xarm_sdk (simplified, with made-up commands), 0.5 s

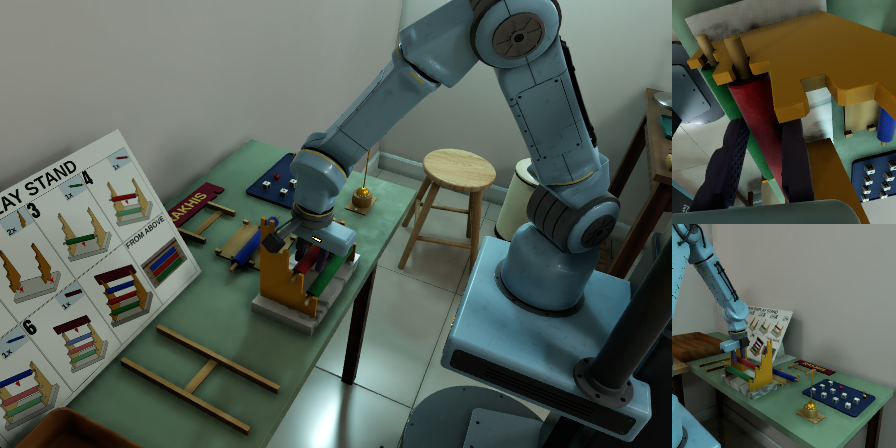R 460 207 107, 12 0 -99, 99 -2 12, 29. Base. Camera 174 840 711, 27 -75 -61, -91 -41 9
arm.set_servo_cartesian([459.9, 206.8, 106.9, 173.2, -0.3, 88.8])
arm.set_gripper_position(338)
base.move(0.0, 0.0, 0.0)

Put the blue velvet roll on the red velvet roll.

arm.set_servo_cartesian([482.6, 204.2, 144.6, 175.1, -1.1, 87.7])
base.move(-0.2, 0.0, 0.0)
